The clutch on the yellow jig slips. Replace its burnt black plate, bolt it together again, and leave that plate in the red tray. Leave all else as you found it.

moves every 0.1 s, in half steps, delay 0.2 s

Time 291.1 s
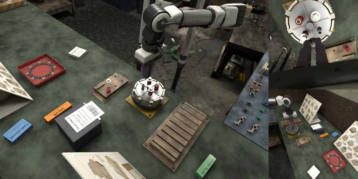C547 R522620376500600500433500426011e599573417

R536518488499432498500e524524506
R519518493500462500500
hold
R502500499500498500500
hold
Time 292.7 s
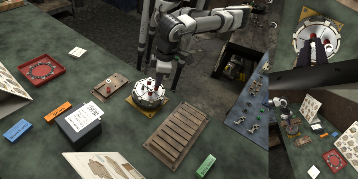C547 R532626372500600500489501401011e607576421

R497502499500546500500
R497500499500592500500
R499500498500614500500
R500500500500616500500
R500500500500618500500
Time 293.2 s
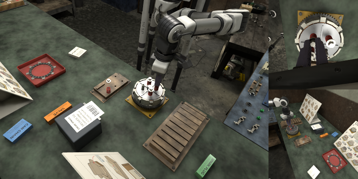C547 R532626372501600501451501413011e607579419

R500500500501618502500e501508497
R500500500501618502500
R500500500500616500500e500500500
R500500500500616500500e498496501
R500500500500616500500
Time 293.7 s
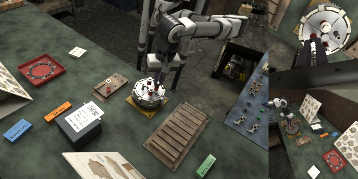C547 R532626372500600500400500499011e607584418

R500500500500618500500e501498502
R500500500500618500500
R500500500500616500500e502504499
R502500499500616500500e501494502
R502500499500616500500
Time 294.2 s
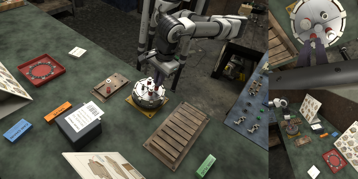C547 R532626372500600500449500586011e607585418

R502500499500618500500e501498502
R500500500500618500500e498496501
R500500500500616500500e500500500
R501500497500616500500e499490503
R501500497500618500500
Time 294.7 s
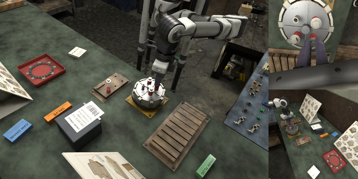C547 R532626373500600501549499587011e607584418

R501500497500618500500e500498500
R499500498498616501500e500500500
R499500498498616501500
R499500498498616501500e501496502
R499500498498616501500e501492504
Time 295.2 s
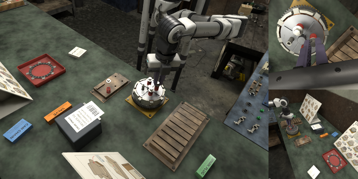C547 R532626373500600501600500502011e607584418

R499502498498610501510
R499500498498574501500
R499500498500532500500
hold
hold
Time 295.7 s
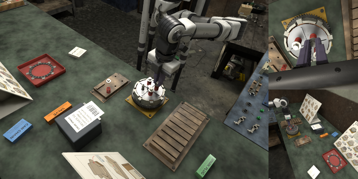C547 R532626372500600501567500426016e607586417

hold
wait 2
R500500500500452500500
R500500500500404500500
R500500500500380500500
R500500500500380500500
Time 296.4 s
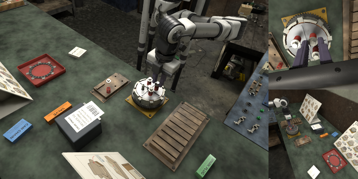C547 R532626372500600501581500442021e607586417

R500500500500378500500e496456517
R500500500500378500500
R500500500500378500500e498484507
R500500500500378500500
R500500500500378500500e499502498
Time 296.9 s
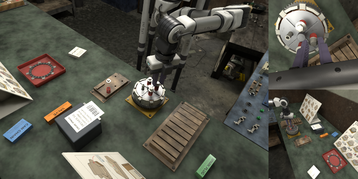C547 R532626372500600500589500545021e607576421

R500498500500378500500e500500500
R498500501500380500500e503510497
R500500500500380500500e500500500
R500500500500378500500e501506497
R500500500500378500500e500500500
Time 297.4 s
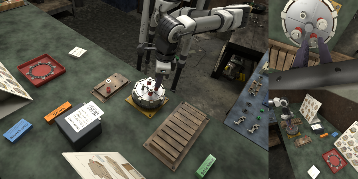C547 R532626372500600500502499600021e607575421

R500500500500378500500e500498500
R500500500500378500500e501498502
R500500500500378500500e500502500
R500500500500378500500e500502500
R500500500500378500500e499492503
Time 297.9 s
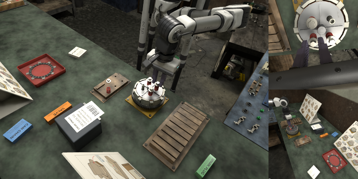C547 R532626372500600500412500548021e607575421

R500500500500378500500e500500500
R500500500500380500500e498496501
R500500500500380500500e501506497
R500500500500378500500e500498500
R500500500500386500479e500510496
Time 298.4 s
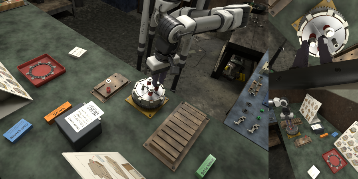C547 R532626372500600500416500445021e607575421

R500500500502424499500
R500500500502468499500
R500500500500492500500
hold
hold
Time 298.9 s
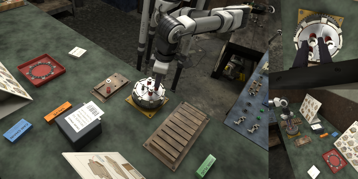C547 R532626372500600501469501405018e607576421

hold
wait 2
R500500500500548500500
R500502500500598500500e502538484
R500502500500620500500
R502502499500620500500
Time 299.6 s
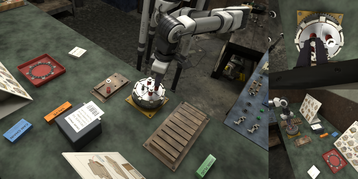C547 R532626372500600501449501414011e607577420

R502502499500622500500e502522493
R501502497500622500500e499504498
R499502498500622500500
R499502498500622500500e501496502
R499502498500622500500
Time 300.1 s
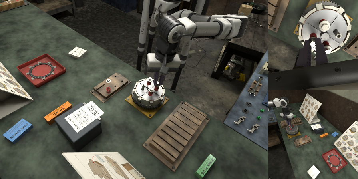C547 R532626373500600501400500505011e607584418

R500502500498622501500e499504498
R499502498498622501500e501496502
R499502498500622500500
R499502498500622500500e498496501
R499502498500622500500e501498502
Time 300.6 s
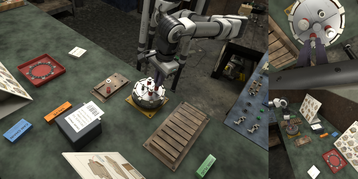C547 R532626373500600500458500591011e607584418

R500502500500620500500e499504498
R500502500500622500500e500498500
R500502500500622500500
R500500500500622500500e500488504
R500500500500622500500
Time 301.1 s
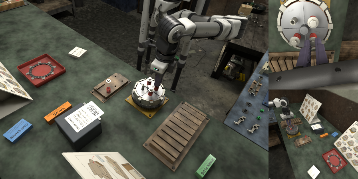C547 R532626372500600500561499579011e607585417

R500502500500622500500e500502500
R500500500500622500500e498494501
R500500500500622500500
R500500500500622500500
R500500500500614500510
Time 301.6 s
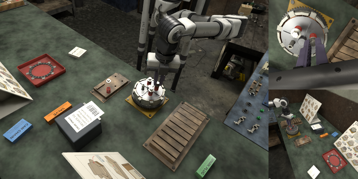C547 R532626372500600500598500483011e607584418

R500500500500574500500
R500500500500532500500
hold
hold
R500500500500500500500
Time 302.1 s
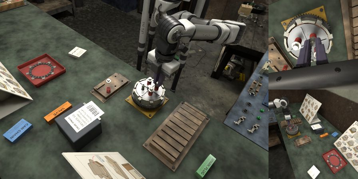C547 R532626372500600501566500425016e607589416

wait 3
R500500500500452500500e503480507
R500500500500404500500
R500500500500380500500
R500500500500378500500
R500500500500378500500
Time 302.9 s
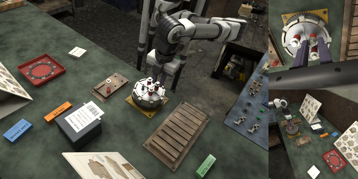C547 R532626372500600500587500450021e607586417

R500500500500378500500
R500500500500378500500
R500500500500378500500e497476510
R500500500500378500500e498488505
R500500500500378500500e500492504
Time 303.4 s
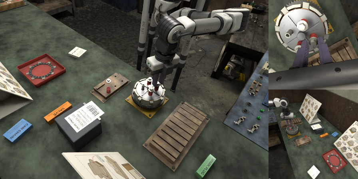C547 R532626372500600500584499554021e607577420

R500498500500380500500e500500500
R500498500500380500500e500500500
R500500500500378500500e502506499
R500502500500378500500
R500500500500378500500e502502499
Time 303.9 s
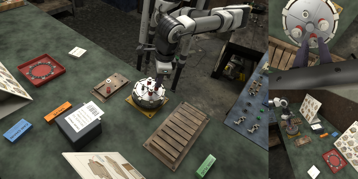C547 R532626372500600501492499600021e606575421

R500500500500378500500e500498500
R500500500500378500500e503510497
R500500500499378498500e501498502
R500500500500380500500e501506497
R500500500500380500500e499494503
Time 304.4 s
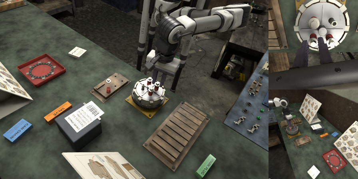C547 R532626372500600501408500539021e607575421

R500500500500378500500e500502500
R500500500499378498500e498496501
R500500500500378500500e501506497
R500500500500386500479e499502498
R500500500500424500500
